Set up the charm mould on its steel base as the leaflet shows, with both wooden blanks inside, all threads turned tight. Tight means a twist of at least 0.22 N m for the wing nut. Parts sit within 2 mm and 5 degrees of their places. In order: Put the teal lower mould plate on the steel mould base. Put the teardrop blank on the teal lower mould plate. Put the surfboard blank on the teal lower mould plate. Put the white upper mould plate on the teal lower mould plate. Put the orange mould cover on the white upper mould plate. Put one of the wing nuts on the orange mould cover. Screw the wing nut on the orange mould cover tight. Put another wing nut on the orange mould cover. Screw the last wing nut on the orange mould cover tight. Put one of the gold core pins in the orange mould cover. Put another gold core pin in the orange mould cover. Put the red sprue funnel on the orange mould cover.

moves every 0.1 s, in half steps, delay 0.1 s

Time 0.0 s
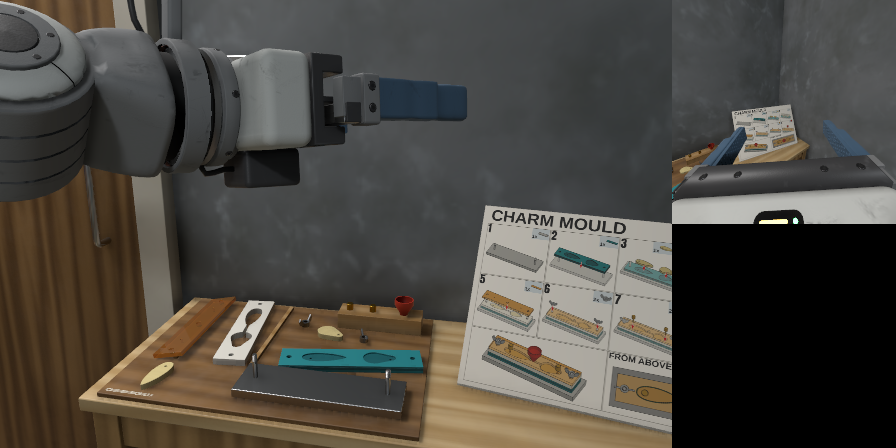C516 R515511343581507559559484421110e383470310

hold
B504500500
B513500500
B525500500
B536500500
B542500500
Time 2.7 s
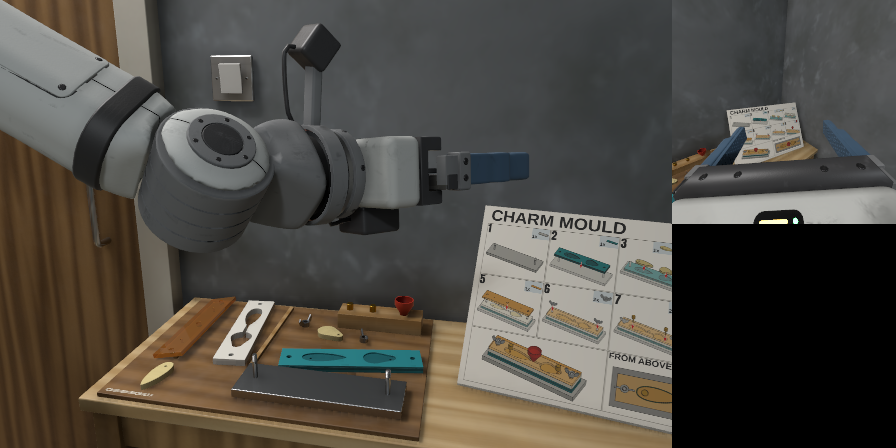C516 R532526363581506559559484421110e400483330

R500544500e500546500
R500546500e500546500
R500544500e500546500
R500544500e498546499
R500544500e498546499
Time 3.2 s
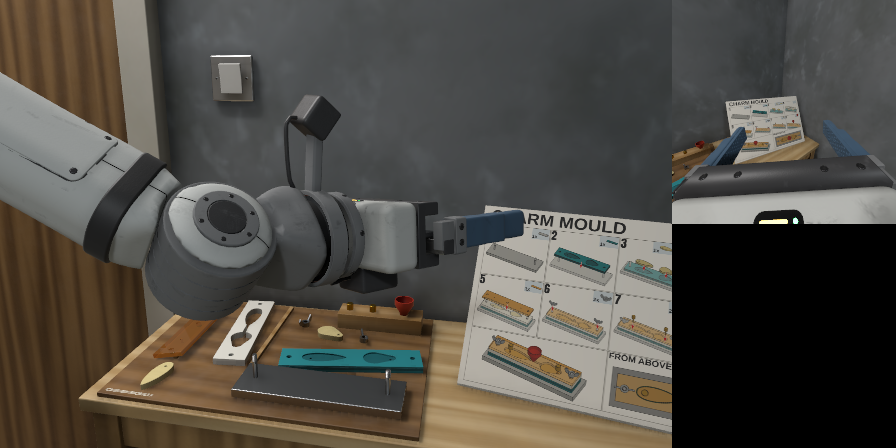C516 R532537363581506559559484421110e400495330

R500544500e500546500
R500544500e500546500
R500546500e500546500
R500542500e498546499
R500530500e494544500
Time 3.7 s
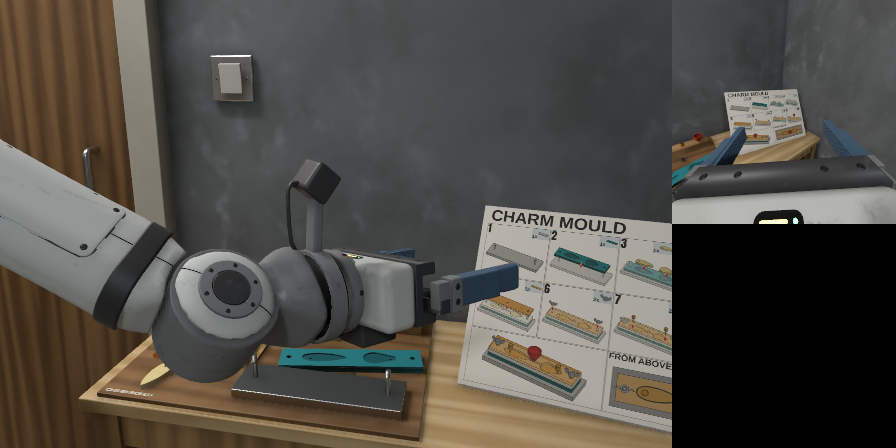C516 R532549363581507559559484421110e400506330

R500516500e494528500
hold
R500500500
hold
hold
R499502502498498499462
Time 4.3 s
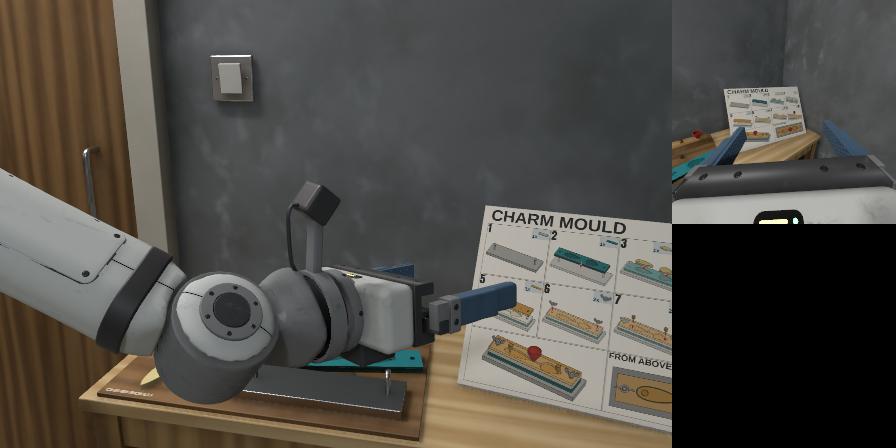C516 R532550363581507559559484421110e399510330

R496506511489492496500
R494512523476484490500
R491520539460474482500
R487528551448464474500
R483532557441456469500
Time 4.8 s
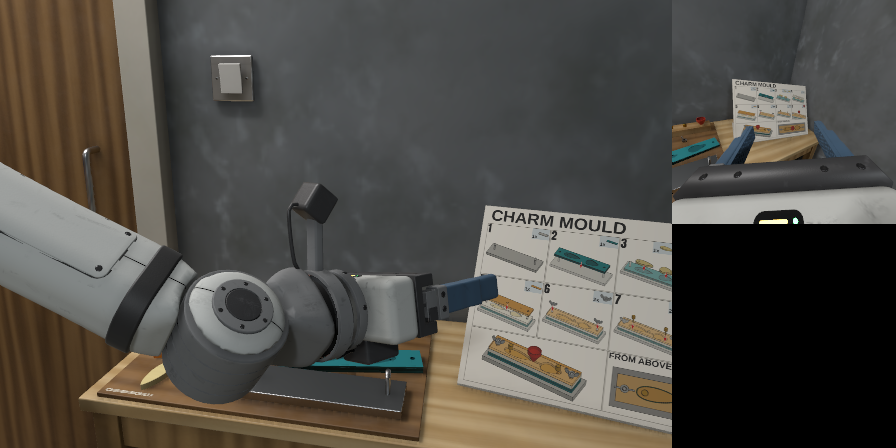C516 R531553368573512567566464434076e403509330

R483534557439452467500
R483534557443452464500
R481534557445450462500
R481532555446448460500
R481534555448446459500
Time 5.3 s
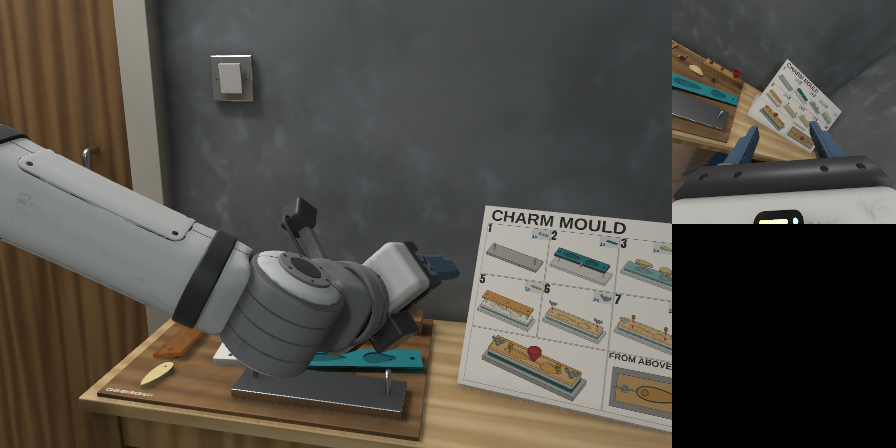C516 R526562383549531581563423492072e412509330

R482534553450446460500
R482534553455444459500
R483534551457444458500
R483534551457442458500
R483534551460440457500
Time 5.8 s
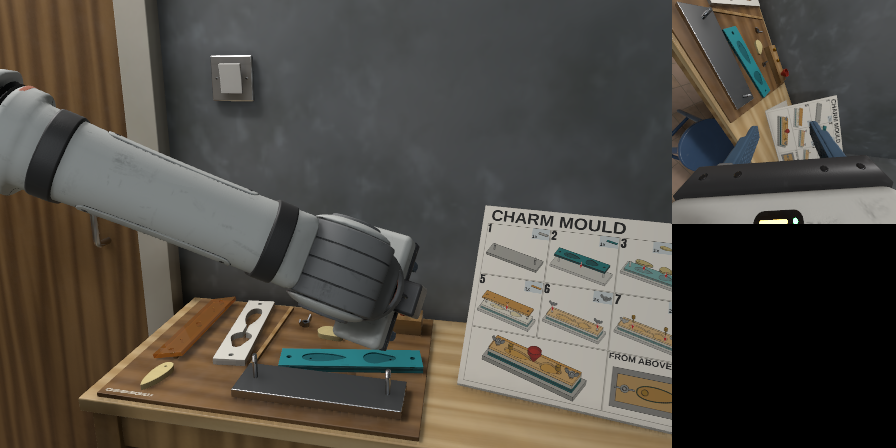C516 R522571396525552582522415547072e422510332

R485532550462438457500
R485534550464438458500
R486532548465438459500
R484532547467436459500
R486532546467434459500
